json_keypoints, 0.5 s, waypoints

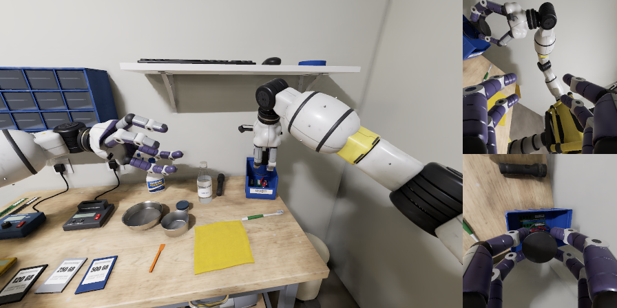R 952 -6 191, 44 4 -90, 89 6 44, 51, tips 29 -39 233, 29 37 232, -29 41 233, -29 -42 233. L 631 296 337, -4 -100 -6, -58 -2 81, 110, tips 29 68 235, 29 -68 234, -29 -68 235, -29 68 235. Camera 171 15 526, 91 15 -37, 16 -99 0
{"right": {"points": [898.6, -10.6, 299.0, 919.9, -8.4, 175.8, 983.1, -3.8, 207.0], "thumb": [29.3, -38.9, 233.0], "index": [29.5, 37.3, 232.4], "middle": [-29.5, 41.4, 233.2], "ring": [-29.5, -41.5, 233.0]}, "left": {"points": [636.1, 415.6, 344.5, 593.2, 294.4, 390.3, 668.6, 297.3, 284.6], "thumb": [29.1, 67.6, 234.9], "index": [29.5, -67.9, 234.3], "middle": [-29.5, -67.7, 234.6], "ring": [-29.5, 67.6, 234.8]}}

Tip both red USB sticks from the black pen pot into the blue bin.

{"right": {"points": [892.7, -9.6, 350.0, 912.3, -8.7, 228.4, 963.7, -4.9, 249.5], "thumb": [28.8, -34.9, 232.3], "index": [30.5, 29.2, 230.3], "middle": [-28.5, 28.3, 230.2], "ring": [-28.5, -25.6, 228.9]}, "left": {"points": [635.7, 415.8, 344.1, 593.1, 294.5, 390.0, 668.5, 297.6, 284.3], "thumb": [29.1, 67.5, 235.0], "index": [29.5, -68.4, 235.0], "middle": [-29.5, -67.5, 234.6], "ring": [-29.5, 67.5, 234.2]}}
